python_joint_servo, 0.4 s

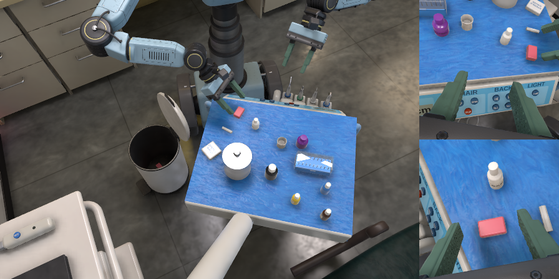R joints 77 40 -98 117 -132 45 41, 454 -37 807, 43 52 -74, 77 -64 0, 66. L joints 39 59 -42 138 -125 67 27, 412 160 895, 55 -46 -69, -64 -77 0, 51. Torso joints 182. Camera 1084 -141 1743, -48 0 -88, 14 99 -8
right.servo_j([1.350, 0.703, -1.702, 2.035, -2.311, 0.786, 0.710])
right.gripper.move(0.066)
left.servo_j([0.686, 1.021, -0.726, 2.402, -2.185, 1.174, 0.469])
left.gripper.move(0.051)
torso.move(0.182)

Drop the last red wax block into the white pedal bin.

right.servo_j([1.266, 0.644, -1.728, 1.935, -2.408, 0.729, 0.728])
right.gripper.move(0.054)
left.servo_j([0.681, 1.022, -0.728, 2.401, -2.190, 1.168, 0.468])
torso.move(0.184)
